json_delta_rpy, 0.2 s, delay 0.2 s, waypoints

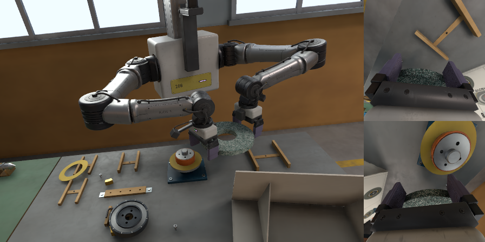R 460 -114 131, 0 -1 -100, -98 -21 0, 94. L 415 95 130, -1 2 -100, 98 22 -1, 94. Base. Camera 1073 -371 627, -83 26 -49, 34 94 -9

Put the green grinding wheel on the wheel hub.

{"right": {"position": {"x": -18.0, "y": -78.6, "z": 0.0}, "rotation": {"roll": 1.0, "pitch": -0.5, "yaw": 0.1}}, "left": {"position": {"x": -12.0, "y": -91.4, "z": 0.0}, "rotation": {"roll": -1.0, "pitch": -0.3, "yaw": -0.4}}, "base": {"forward": -0.1, "left": 0.0, "turn_left": 0.0}}
